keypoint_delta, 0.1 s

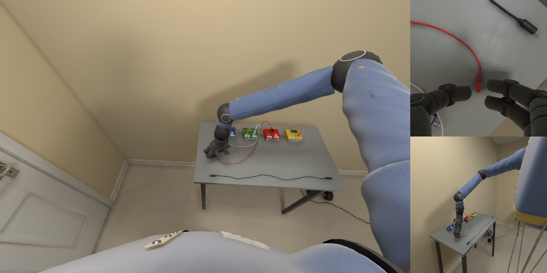R 67 860 522, -6 99 11, -90 -1 -44, 21, tips 0 -23 159, 15 21 160, -15 21 160. Base. Camera 904, 0 80 60, 100 0 0

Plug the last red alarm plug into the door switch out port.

R500505500500500500500500500t500501500i500500500m500500500 B500500500
